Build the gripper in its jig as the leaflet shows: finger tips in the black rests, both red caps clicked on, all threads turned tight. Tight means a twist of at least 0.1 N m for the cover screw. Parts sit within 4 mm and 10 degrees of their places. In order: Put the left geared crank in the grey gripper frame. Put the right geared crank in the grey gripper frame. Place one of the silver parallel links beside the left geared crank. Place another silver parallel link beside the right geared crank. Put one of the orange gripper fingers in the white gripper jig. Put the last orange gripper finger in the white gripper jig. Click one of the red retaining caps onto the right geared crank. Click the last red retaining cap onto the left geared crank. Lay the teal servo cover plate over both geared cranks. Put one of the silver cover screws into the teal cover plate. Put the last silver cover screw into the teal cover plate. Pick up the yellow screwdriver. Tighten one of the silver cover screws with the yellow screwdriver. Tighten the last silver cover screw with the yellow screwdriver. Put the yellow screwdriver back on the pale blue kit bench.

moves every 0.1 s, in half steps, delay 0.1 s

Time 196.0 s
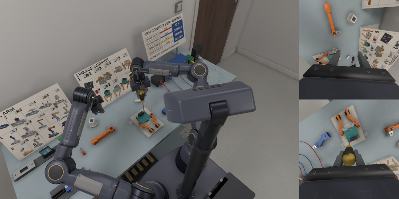C550 R479707430501600498406500467033e556658424 L423693401498590543452461579055e403679311

hold
R501502499500498500500
R501508499
R501510499500524500500
R501506499500572500500
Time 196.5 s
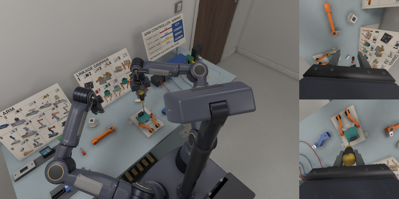C550 R479708430501600498406500466033e556659424 L423693401498590543452461579055e403679311

R501504499500608500500
R501504499500624500500
R501504499500624500500
R501504499500622500500e503476480
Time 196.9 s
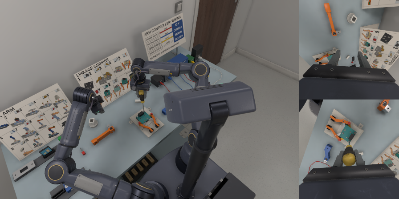C550 R479708430499600497405500531033e557654421 L423693401498590543452461579055e403679311

R501504499500624500500
R501504499501624499500
R503504497501622499500
R503504497500624500500
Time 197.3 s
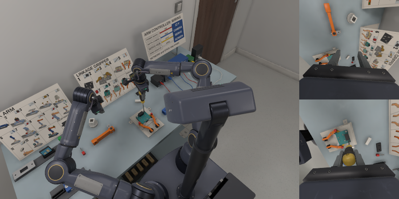C550 R479708430498600499463500593033e558648416 L423693401498590543452461579055e403679311

R503504497500624500500
R500504497500624500500
R500504497500622500500
R501504499500622500500
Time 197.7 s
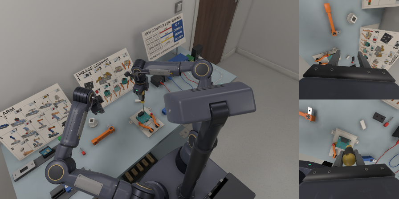C550 R479708430497600501548500588033e557642410 L423693401498590543452461579055e403679311

R501504499500624500500
R501504499500622500500e486492488
R500504497500620500500
R501504499500622500500
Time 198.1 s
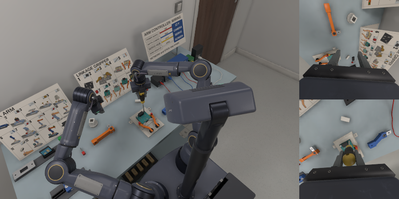C550 R479708430499600503598500519033e554639406 L423693401498590543452461579055e403679311

R500504500500624500500
R500504500500624500500
R500504500500624500500
R501504499500622500500
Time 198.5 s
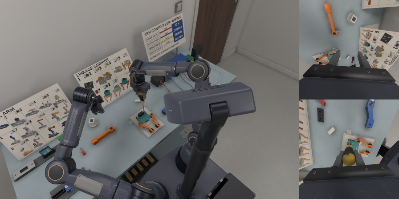C550 R479708430502600502577500436033e551637403 L423693401498590543452461579055e403679311

R501504499500596500500
R501504499500548500500
R501504499500514500500
hold
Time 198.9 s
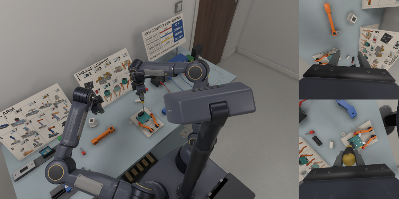C550 R479708430503600501524500403033e549635401 L423693401498590543452461579055e403679311

hold
R501496499500496500500
R501490499500482500500
R501490499501442501500
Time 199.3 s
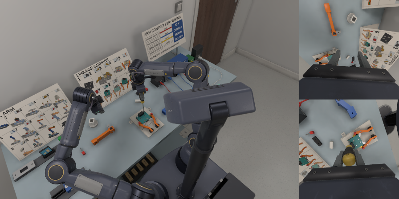C550 R479708430503600501525500403033e549635401 L423693401498590543452461579055e403679311

R501494499501404501500
R503498497500386500500
R501498499500382500500
R501498499500382500500
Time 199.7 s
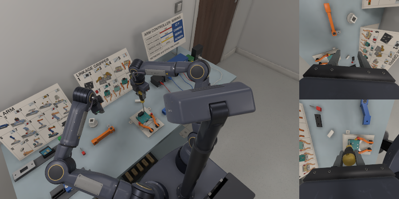C550 R479707430502600502581500441033e551636402 L423693401498590543452461579055e403679311

R503498497499380501500
R503498497500378500500e515516524
R501498499501380501500
R501500499500382500500
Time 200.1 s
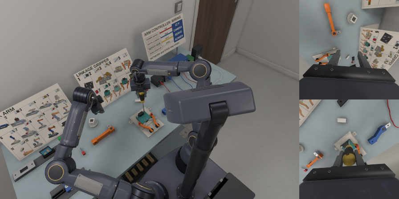C550 R479707430499600503597500524033e554638406 L423693401498590543452461579055e403679311

R501498499499382501500
R501498499499378501500
R503498500501380501500
R501498499501382501500
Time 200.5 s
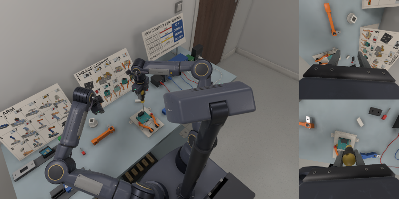C550 R479707430497600501545500589033e556642410 L423693401498590543452461579055e403679311

R501498499500380500500
R501498499500378500500
R501500499500382500500
R501500499500378500500
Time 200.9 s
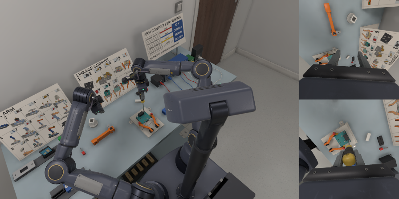C550 R479707430497600499462500592033e558647415 L423693401498590543452461579055e403679311

R500498497500378500500
R501498499500378500500e494538528
R501498499500380500500
R501500499500380500500
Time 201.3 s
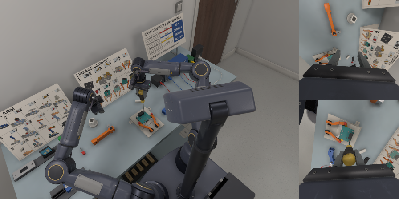C550 R479707430499600498405500530033e557653420 L423693401498590543452461579055e403679311

R501498499500388500500
R500498497500426500500
hold
hold
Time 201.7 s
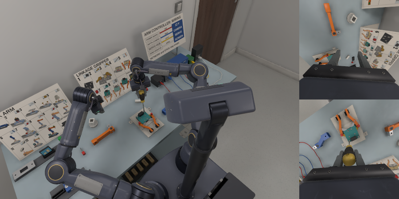C550 R479707431501600498406500467033e556658424 L423693401498590543452461579055e403679311

R501498499500500500500
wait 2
R500506497
R500512497501508501500
R501510499500548500500
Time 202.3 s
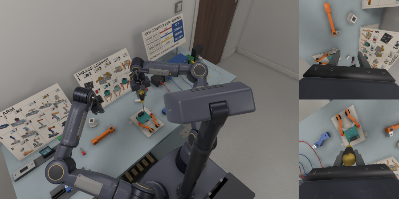C550 R479708430501600498406500466033e556659424 L423693401498590543452461579055e403679311

R501504499500594500500
R501504499500618500500
R501504499500620500500
R501504499500622500500
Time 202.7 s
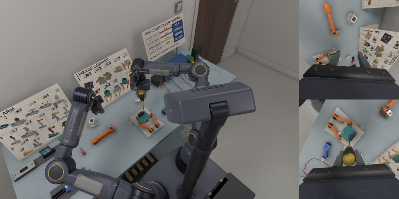C550 R479708430499600497402500521033e557655421 L423693401498590543452461579055e403679311

R501504499500624500500
R503504497500622500500e502476482
R503504497500624500500
R501504499500622500500
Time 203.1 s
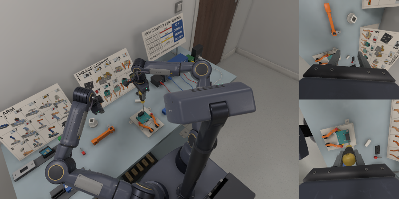C550 R479708430497600499454500589033e558649416 L423693401498590543452461579055e403679311

R500504497500622500500
R500504497500622500500
R500504497500624500500
R500504497500624500500
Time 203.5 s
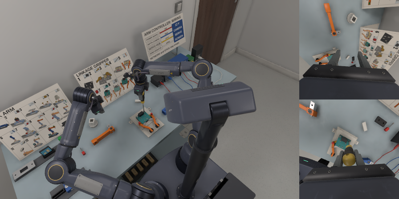C550 R479708430497600501538500593033e557643411 L423693401498590543452461579055e403679311

R500504497500622500500
R501504499500622500500
R501504499500624500500
R501504499500624500500
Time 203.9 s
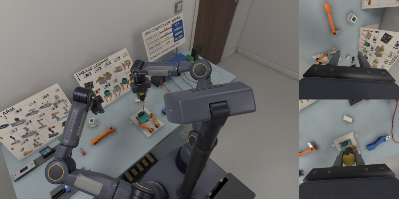C550 R479708430499600503595500530033e554639406 L423693401498590543452461579055e403679311

R500504497500624500500
R501504499500622500500
R501504499500622500500e487496493
R501504499499626501500
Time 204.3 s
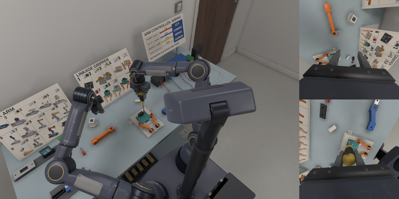C550 R479708430501600503584500446033e551636403 L423693401498590543452461579055e403679311

R500504500500616500500
R499504499500574500500
hold
R501504499
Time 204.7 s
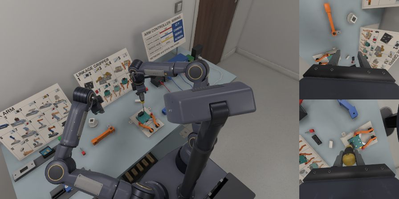C550 R479708430503600501525500403033e549635401 L423693401498590543452461579055e403679311

R501504499500502503500
hold
hold
R501496499499494501500
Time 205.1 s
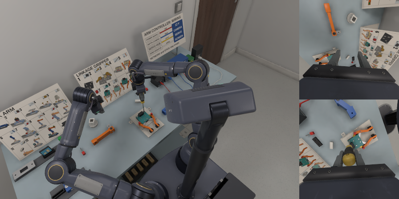C550 R479708430503600501522500402033e549635401 L423693401498590543452461579055e403679311

R501490499499480501500
R501490499501442501500
R501494499501406501500
R500496497501386501500
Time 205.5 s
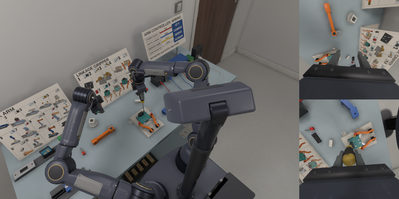C550 R479707430502600501540500408033e550635401 L423693401498590543452461579055e403679311

R503498497500380500500
R503498497500378500500
R503500497500380500500
R501500499501378501500
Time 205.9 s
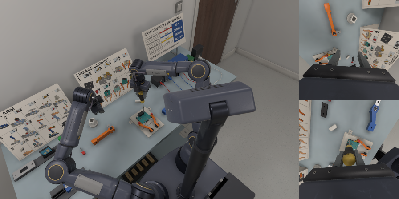C550 R479707430501600503595500468033e552637404 L423693401498590543452461579055e403679311

R501498499501380501500
R501498499500380500500
R501498499500382500500e509524527
R503498500500378500500
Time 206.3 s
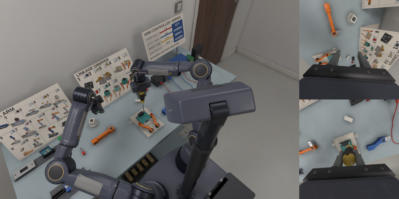C550 R479707430498600502586500552033e555639407 L423693401498590543452461579055e403679311

R503498500500380500500
R501498499500380500500
R501498499500382503500
R501498499499378501500
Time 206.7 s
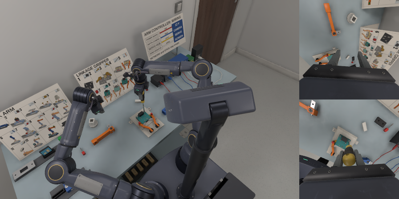C550 R479707430498600501515500599033e557644412 L423693401498590543452461579055e403679311

R501500499500380500500
R501500499500380500500
R500498497501380501500
R501498499501380501500
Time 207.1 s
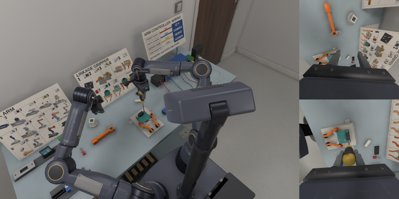C550 R479707430498600498434500575033e558650417 L423693401498590543452461579055e403679311

R501498499500380500500
R501498499500382500500
R499498499500388500500
R500498497500428500500
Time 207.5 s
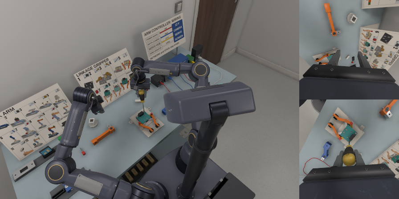C550 R479707430500600497400500498033e557656422 L423693401498590543452461579055e403679311

hold
hold
hold
R501500499501500501500
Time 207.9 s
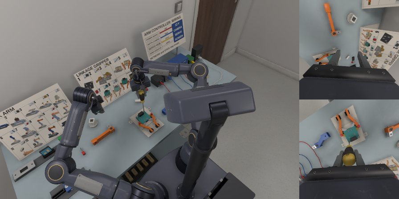C550 R479707430501600497406500467033e556658423 L423693401498590543452461579055e403679311

hold
R501506499
R500510500501506499500
R501508499501548499500e497500500
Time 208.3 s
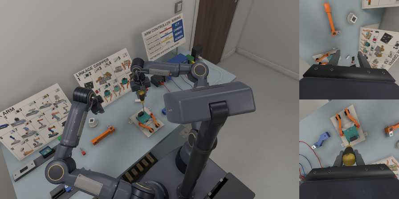C550 R479708430500600498406500467033e556658423 L423693401498590543452461579055e403679311

R500504500501594499500
R503504500500618500500
R503504500501622501500
R501504499503624500500
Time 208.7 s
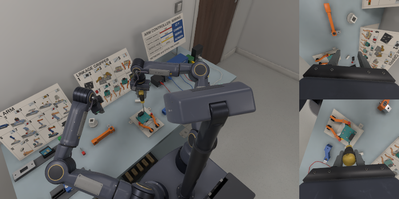C550 R479709430499600497405500530033e557656422 L423693401498590543452461579055e403679311

R501504499501624499500
R501504499500624500500
R503504500500622500500
R501504499500624500500
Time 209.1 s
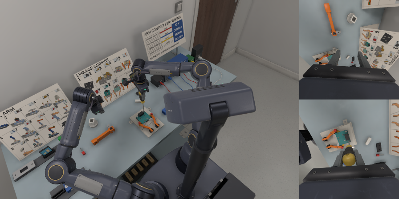C550 R479709430497600499462500593033e558649416 L423693401498590543452461579055e403679311

R501504499501624499500
R501504499501622499500
R501504499500622500500
R501504499501624501500
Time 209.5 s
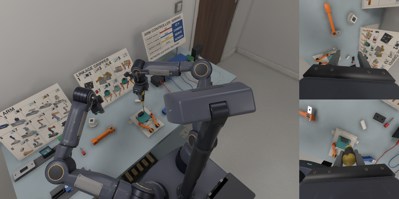C550 R479709430498600501548500588033e556643411 L423693401498590543452461579055e403679311

R501504499501622499500e489486486
R501504499500624500500
R501504499500622500500
R501504499500624500500
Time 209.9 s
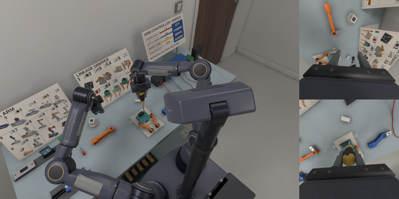C550 R479709430499600502598500519033e554640407 L423693401498590543452461579055e403679311

R501504499500622500500
R501504499500624500500
R500504500500624500500
R500504500500624500500
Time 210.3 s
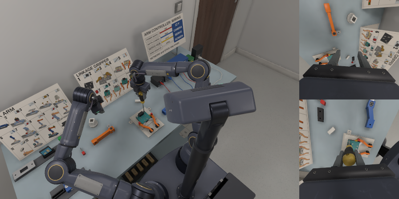C550 R479709430501600502578500437033e552637403 L423693401498590543452461579055e403679311

R500504500500616500500
R501504499501572501500
R501504499501528501500
hold
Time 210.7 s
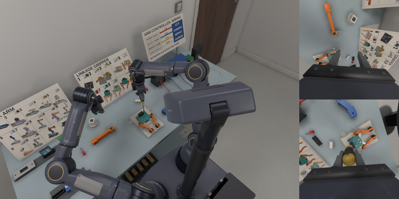C550 R479709430502600501523500403033e549635401 L423693401498590543452461579055e403679311

hold
R500498500500494500500
R501490499500482500500
R501490499501444501500
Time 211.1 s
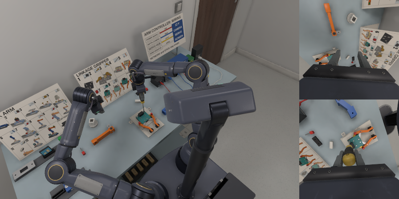C550 R479708430503600501526500403033e549635401 L423693401498590543452461579055e403679311

R503492497501404501500
R501498499500384500500
R501498499500380500500e512514522
R501498499501380501500
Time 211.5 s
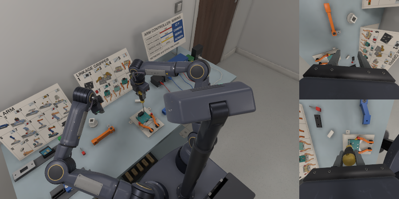C550 R479707430502600502581500441033e551636402 L423693401498590543452461579055e403679311

R503498497501382501500
R502500496500380500500
R501500499500380500500
R501498499500378500500
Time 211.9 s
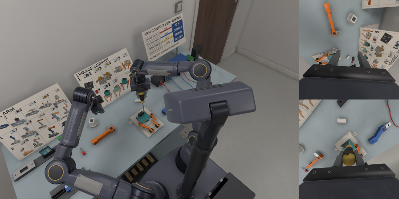C550 R479708430499600503597500523033e554638406 L423693401498590543452461579055e403679311

R503498500500382500500
R501498499500378500500
R501498499501380501500
R501498499501382501500e508528528
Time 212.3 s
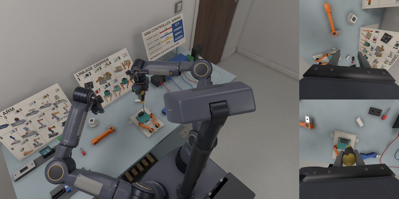C550 R479707430498600501545500590033e556642410 L423693401498590543452461579055e403679311

R501498499500382500500
R501500499500378500500
R501498499500380500500
R501498499500380500500
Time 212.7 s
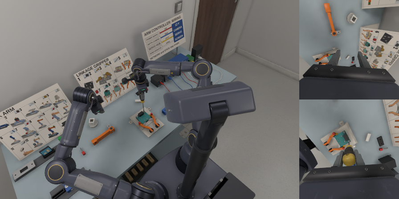C550 R479708430497600500461499592033e558647415 L423693401498590543452461579055e403679311

R501498499500380500500
R501500499501378499500
R501498499501378499500
R501498499500380500500
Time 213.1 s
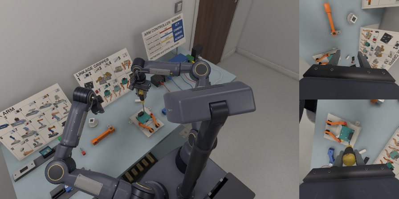C550 R479707431499600498404500529033e557653420 L423693401498590543452461579055e403679311

R500498497500390500500
R500498497500426500500
hold
hold
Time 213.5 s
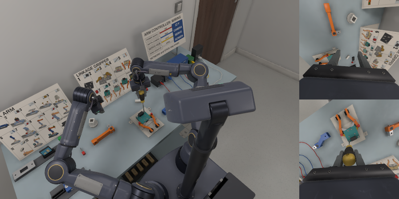C550 R479707430501600498406500467033e556658424 L423693401498590543452461579055e403679311

R501500499500500500500
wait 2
R501504499
R500510497500508500500
R501510499500548500500
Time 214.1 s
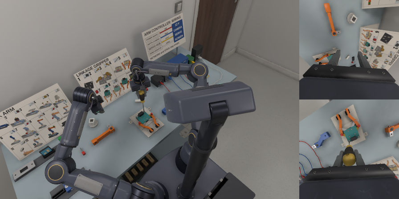C550 R479708431501600498406500466033e556658424 L423693401498590543452461579055e403679311

R501504499500594500500
R501504499500618500500
R501504499501624499500e505476482
R501504499501622499500
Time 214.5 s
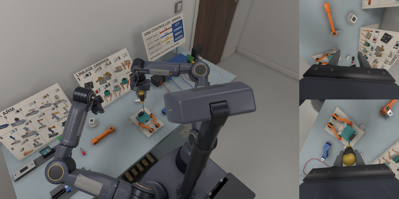C550 R479709430499600497402500521033e557655421 L423693401498590543452461579055e403679311

R501504499500622500500
R503504500500624500500
R503504497501624499500
R503504497501622499500
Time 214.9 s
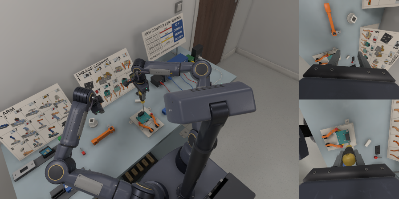C550 R479709430498600498454500589033e558649417 L423693401498590543452461579055e403679311

R503504497501624499500
R501504499500624500500
R501504499500614500500
R501504499500574500500
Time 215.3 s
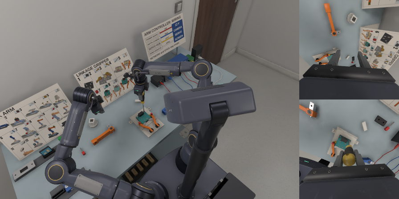C550 R479709430497600501540500592033e557643411 L423693401498590543452461579055e403679311

hold
R501504499500506500500
hold
hold
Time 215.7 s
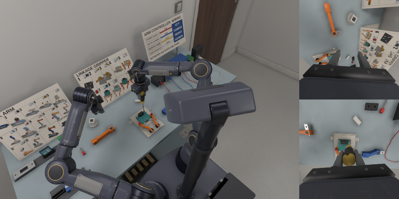C550 R479709430498600502567500574033e556641409 L423693401498590543452461579055e403679311

R501504499500548500500
R501504499500588500500
R503504497500572500500
hold
